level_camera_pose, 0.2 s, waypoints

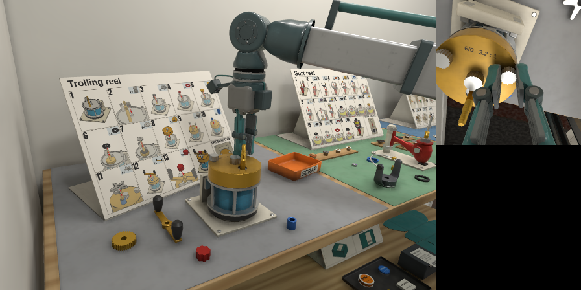R 62 203 585, 0 100 0, 65 0 76, 16. Base. Camera 336, 1 32 95, 100 -3 0
R515551396500600500565500576016 B500500500

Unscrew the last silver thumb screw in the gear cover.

R515551396500600500563500578027
